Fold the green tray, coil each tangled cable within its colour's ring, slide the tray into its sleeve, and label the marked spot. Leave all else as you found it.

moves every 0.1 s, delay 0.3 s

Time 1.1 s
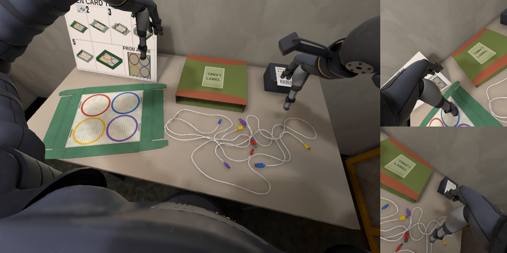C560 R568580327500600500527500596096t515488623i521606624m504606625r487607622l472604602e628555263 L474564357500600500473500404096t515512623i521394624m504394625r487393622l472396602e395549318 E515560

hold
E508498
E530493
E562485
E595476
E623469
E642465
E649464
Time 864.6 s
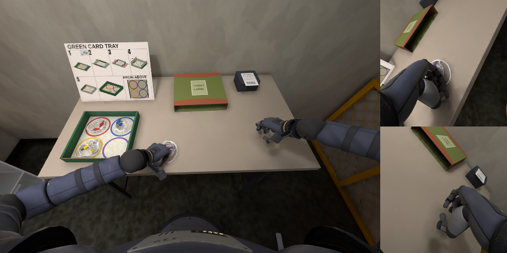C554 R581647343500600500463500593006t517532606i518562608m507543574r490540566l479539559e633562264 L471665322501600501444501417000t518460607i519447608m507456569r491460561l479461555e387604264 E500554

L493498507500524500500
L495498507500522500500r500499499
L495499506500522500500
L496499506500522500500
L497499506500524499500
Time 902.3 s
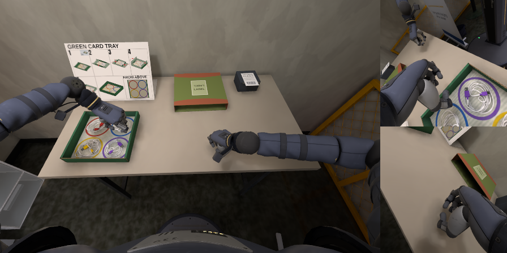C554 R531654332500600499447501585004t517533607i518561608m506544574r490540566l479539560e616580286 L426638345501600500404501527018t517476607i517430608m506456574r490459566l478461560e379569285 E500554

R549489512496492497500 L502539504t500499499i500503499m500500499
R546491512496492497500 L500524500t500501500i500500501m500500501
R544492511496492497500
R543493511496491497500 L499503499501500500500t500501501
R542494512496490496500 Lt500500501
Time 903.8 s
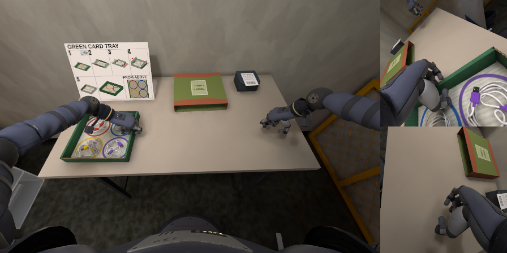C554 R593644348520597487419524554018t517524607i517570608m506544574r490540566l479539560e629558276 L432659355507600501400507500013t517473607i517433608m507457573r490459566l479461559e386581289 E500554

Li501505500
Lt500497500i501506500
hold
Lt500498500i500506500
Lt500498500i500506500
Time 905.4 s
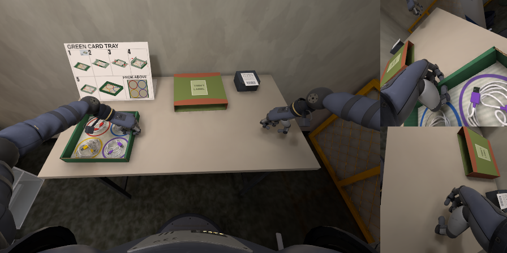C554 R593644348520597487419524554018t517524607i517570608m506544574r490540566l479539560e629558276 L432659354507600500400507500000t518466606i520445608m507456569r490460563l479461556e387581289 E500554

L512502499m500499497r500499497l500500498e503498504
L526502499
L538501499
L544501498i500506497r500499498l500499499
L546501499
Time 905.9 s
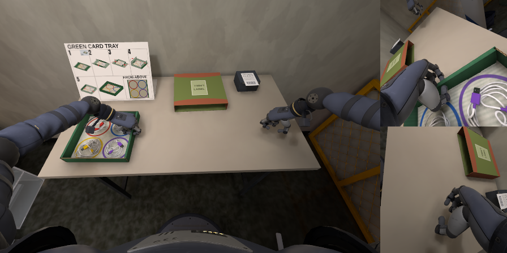C554 R594644348520597487419524554018t517524607i517570608m506544574r490540566l479539560e629558276 L434659354507600500400507500000t518466606i520445608m507456564r490460559l479460553e387581289 E500554

L547501499500500500500e515502513
L547501499r499499499l500499499e517501515
L547501500500499500500e519503515
L547502500e521504514
L546501500e523504515
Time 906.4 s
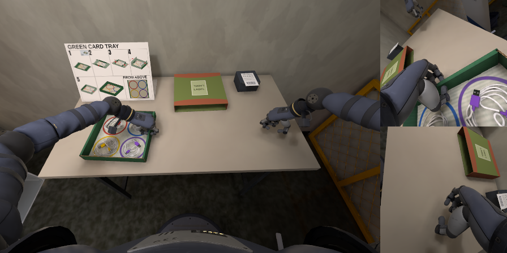C554 R593644348520597487419524554018t517524607i517570608m506544574r490540566l479539560e629558276 L456659354507600500400507500000t517466606i519445608m507455563r490458556l478459552e393582294 E500554

L546501500e524504514
L546502500500500499500e526504514
L546502501500499499500
L546501501
L546501501
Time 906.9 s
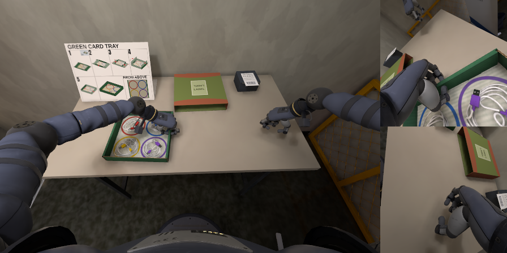C554 R593644348520597487419524554018t517524607i517570608m506544574r490540566l479539560e629558276 L482659354507600500400507499000t517466606i519445608m507455563r489457556l478458551e407584304 E500554

L546502501500499499500
L546502501e534502510
L545501501501499499500e535501509
L545501502501500498500e537503507
L546502502
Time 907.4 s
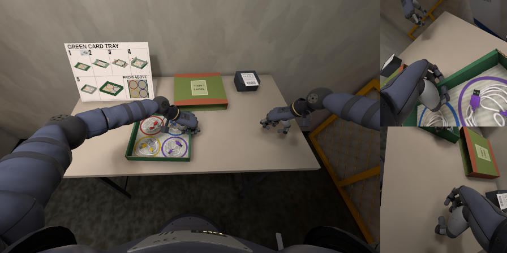C554 R593644348520597487419524554018t517524607i517570608m506544574r490540566l479539560e629558276 L506659354509600499400509497000t517466606i519445608m507455563r489457556l478458551e424586310 E500554

L546502502500499499500
L546502501500499498500
L545501502501499498500
L544501502501499498500
L539502502t502495498
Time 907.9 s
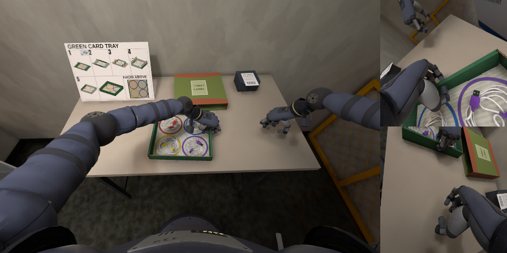C554 R593643348520597487419524554018t517524607i517570608m506544574r490540566l479539560e629558276 L528659355511599500401511497000t517466606i519445608m507455563r489457556l478458551e441587312 E500554

L532502501500499499500
L519502501
hold
hold
hold
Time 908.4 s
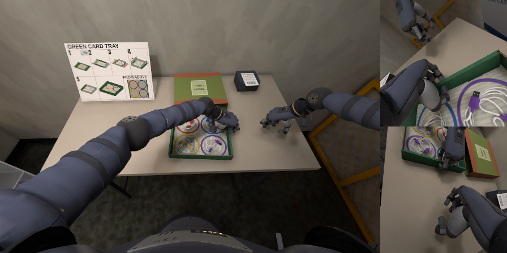C554 R593644348520597487419524554018t517524607i517570608m506544574r490540566l479539560e629558276 L549659356513599500401513495000t517466606i519445608m507455563r489457556l478458551e464588308 E500554

Lt501497499i500503499
Lt500501500i500501500
Lt500502500i500499500
Lt500503500i500497500
Lt500504501i500496500
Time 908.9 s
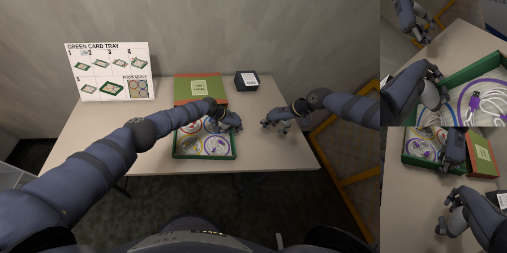C554 R593643348520597487419524554018t517524607i517570608m506544574r490540566l479539560e629558276 L552659356514599500401514495000t517466606i519445609m507455563r489457556l478458551e467588308 E500554

Lt500506500i499490499m500501503r500501502l500501501
L499499500t500503500i499492499m500500506r501503503l501503503
Li499495499m500500506r500502506l501502505
Lt500499500m500500505r500501504l501501503
Lm500499505r500500503l500500502
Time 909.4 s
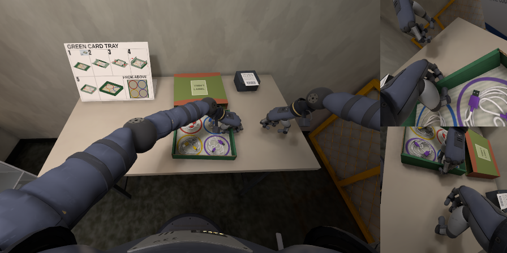C554 R593644348520597487419524554018t517524607i517570608m506544574r490540566l479539560e629558276 L551660356514599500401514495008t517471606i519439608m507456564r490458556l478459551e466588307 E500554

Lm499500505r500500502l500500502
Lm499500505r500500502
Lm499500506r500500502l501500502
Lm500499507r500500502l501500502
Lm500499507r500500502
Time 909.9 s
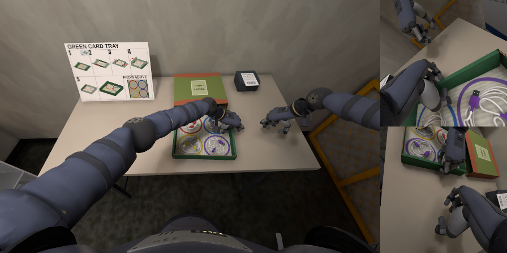C554 R593643348520597487419524554018t517524607i517570608m506544574r490540566l479539560e629558276 L551659356514599501401514495011t517471606i518435607m506456570r490460562l478461556e466588308 E500554

Rt500502499i500498499 L500495500t499509501i499492500m500499507r500500502l500500502e497494504
Rt500504499i500495498m500500498r500500498l500500498 L500481500500500502500t498515505i497483506m500499507l500500501e489485511
Rt500501499i500498499m501500500r499500500l501500500 L495472498500499503500t498518513i498478517m500499503
Rt500503499i500497499m500500499r500500499l500500499 L485471494499496505500t499522516i499475516m500500497
Rt500499500i500500501m500500501r500500501l500500501 L471479489499494505500t500525511i500477507m500500495e456484513
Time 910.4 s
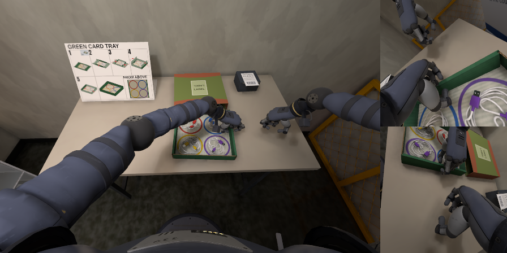C554 R593644348520597487419524554015t517526606i517568607m506544574r490540565l479539559e629558276 L551655356513599501401513495023t516479608i516426609m506456579r490460566l479461560e463585310 E500554

Rt500501500i500497500m500500499r500500499l500500499 L460489485499493504500t501519504e448486509
Rt500499501i500501501m500500501r500500501l500500501 L454496483499492504500t500510500
Rt500500501 L453498481499492503500t499504499
L454499480498492503500
L454499481498492503500
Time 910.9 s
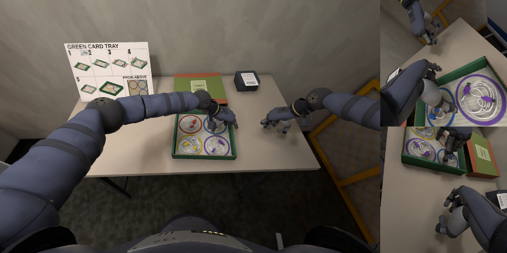C554 R593644348520597487419524554012t517527606i517565607m506543573r490540565l479539559e629558276 L535646351505600502401505484070t516510624i515394624m506456575r490460566l479461560e440576316 E500554

L453499481499492502500
L453499481499492501500
R491499503500498500500 L459505482499493501500e462497486
R476500507501495501500e492500514 L470516486499494501500
R462501512501491502500e486500523 L482518492499496501500
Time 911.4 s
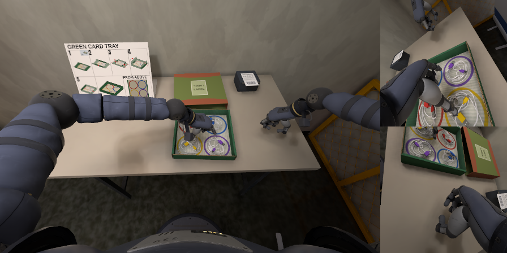C554 R593644348520597487419524554013t517527607i517567608m506544574r490540566l478539560e629558276 L512646342501600501404501471072t515512623i515394624m506456575r490460566l479461560e419570314 E500554

R452502515501489502500 L492511497
R446502517502488503500
R444503515502487504500
R447509513502488506500
R451518509502489507500e474519522
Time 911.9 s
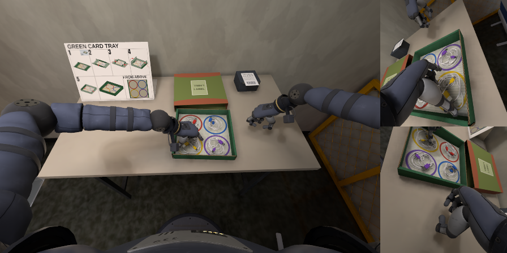C554 R576644353519598491412521543013t517527607i517567608m506544574r490540566l478539560e623559284 L501651337500600500407500464072t515512623i515394624m506456575r490460566l479461560e407572308 E500554

R464527506502492506500e478521515
R482534503502496503500e483522508
R496530500e490518503
R501515499
hold
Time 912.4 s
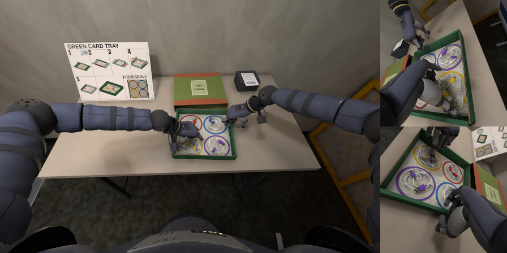C554 R552655359511599497404511526013t517527607i517567608m506544574r490540566l478539560e609570298 L501651337500600500407500464072t515512623i515394624m506456575r490460566l479461560e407572308 E500554

hold
R502503499499500500500m500500502
Rm500500503
hold
Rt500505500i500495500m500500502
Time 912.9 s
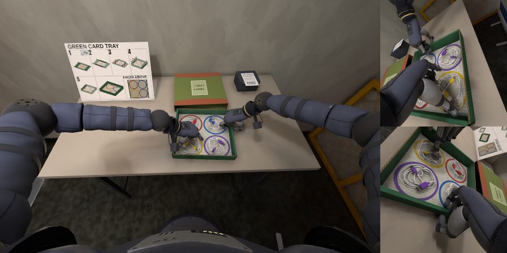C554 R551659359510599498404510525013t517527607i517567608m506543572r490540566l478539560e608572298 L501651337500600500407500464072t515512623i515394624m506456575r490460566l479461560e407572309 E500554

hold
Ri500495500
Ri500495500
Rt500501500i501495500
Rt500502500i501495500
Rt500503500i501495500
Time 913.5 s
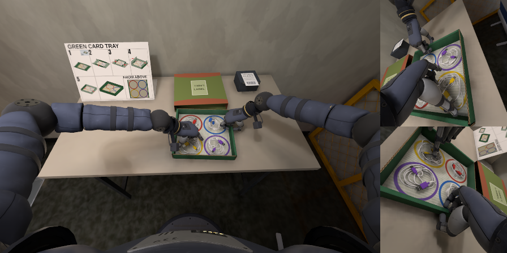C554 R551658359510599498404510525006t517531607i518563608m507543573r490540566l478539560e608572298 L501651337500600500407500464072t515512623i515394624m506456575r490460566l479461560e407572309 E500554

Rt500503500i500497500
Rt500500499i500498499
Rt501502498i501496497m500501500r500500499l501500498
Rt501504497i501494496m500500497r500500497
Rt501505497i501493496m500500497l501500497
Rt501506498i501493497m500500497r500500497
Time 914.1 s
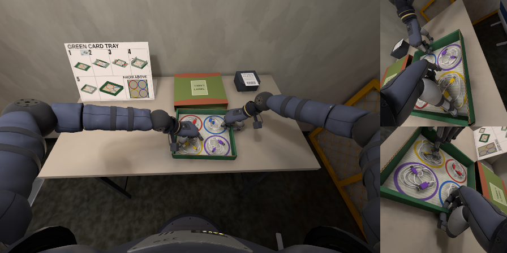C554 R551658359510599498404510525002t517533607i518558609m507543573r490540566l478539560e608572298 L501651337500600500407500464072t515512623i515394624m506456575r490460566l479461560e407572309 E500554

Rm500500497r500500497l501500497
Rm500500497r500500497
Rm500500497r500500497l500500498
Rm500500497r500500497l500500498
L501502499
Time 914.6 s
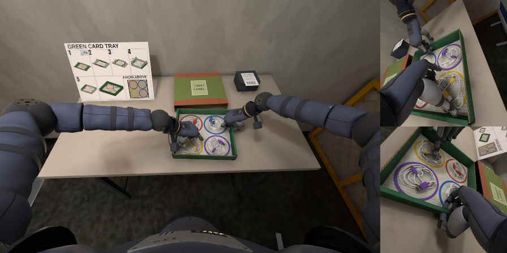C554 R551659359510599497404510525001t517534606i519557608m507543568r490540561l479539555e608572298 L501651337500600500407500464072t515512623i515394624m506456575r490460566l479461560e407572309 E500554

Rm500501498r500501498l500501498 L503507497500499500500
L503512496500498500500
L502516497
Rm500501499r499501499l500501499 L501517499
L501516500
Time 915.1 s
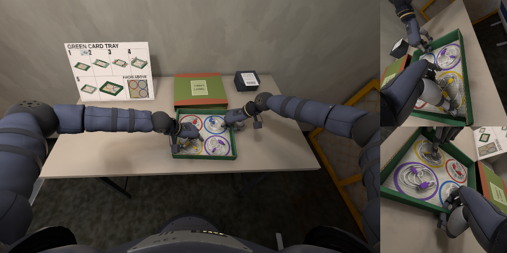C554 R551659359510599497404510525002t517534606i519557608m507544564r490541557l479540552e608572298 L501654336500600500407500463072t515512623i515394624m506456575r490460566l479461560e408574308 E500554

L501511499
Rr500502499l500501499
L500501500
hold
hold
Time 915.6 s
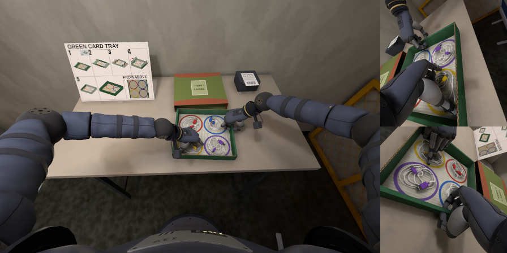C554 R551659359510599497404510525002t517534606i519557608m507545563r490542556l478541551e608572298 L502660335500600500407500462072t515512623i515394624m506456575r490460566l479461560e410578307 E500554

L501500501t500489502i500508502
L502500501t500486502i500511502
L502499501t500487501i500512501
L502499501i500505500
L502500501i500504500
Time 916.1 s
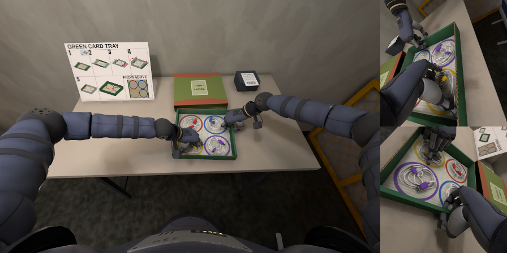C554 R551659359510599497404510525002t517534606i519557608m507545563r490543556l478542551e608572298 L502660336500600500407500462061t515505624i515402625m506456575r490460566l479461560e410578308 E500554

L502500501t500505499i500504500
L502500501t500498501i500511500m500500497r500499498l500500498
L502500501t501491501i501515498r500500497l501500497
L502500501m500500497r500500497
L502500500m500500497r500500497l501499497
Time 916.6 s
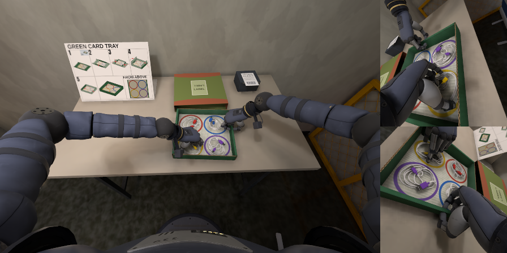C554 R551659359510599497404510525002t517534606i519557608m507545563r490543556l478542551e608572298 L503660336500600500407500462052t515500625i515410625m506456574r490460566l479461559e411578308 E500554

L502500500t500495500i500502498m500500497r500500497
L501500500i500501497m500500497r500500497l501499498
Lt500500499i500498497m500500497r500500497l500500498
Lt500502500i500497497m500500497l500500498
Lt500503499i500497496m500500497r500499498l500499499
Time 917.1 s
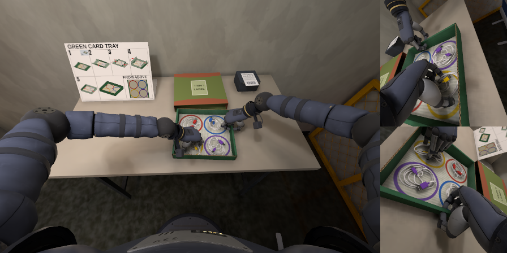C554 R551659359510599497404510525002t517534606i519557608m507545563r490543556l478542551e608572298 L504660336500600500407500462036t515490626i516423622m506456569r490460561l479460555e411579308 E500554

Lt500503500i500497497m500500499r500498500
Li499498498m500500501r500499501l500500501
Lt500501500i499499499m500500503r500500502l500501502
Li500500499m500500503r500501502l500501502
Lm500500503
